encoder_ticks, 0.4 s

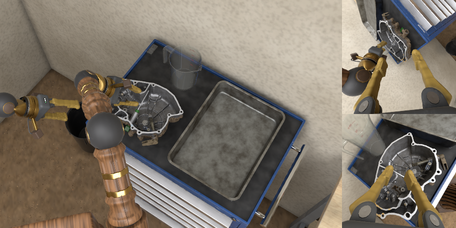R joints 137 -1 8 84 -52 -68 -24, 542 -327 143, 3 -68 -74, -85 38 -38, 29. L joints 124 13 61 88 -24 -31 46, 500 -110 205, 11 -75 -66, -5 66 -75, 62. Torso joints 438. Camera -148 -283 1377, 43 -11 -89, -21 -98 2
3605,2036,2141,3003,1452,1275,1777,29,3462,2201,2740,3050,1776,1698,2568,62,438

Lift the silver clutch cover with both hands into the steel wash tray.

3661,2092,2161,3066,1572,1290,1898,29,3206,2274,2894,3047,1784,1858,2374,62,438
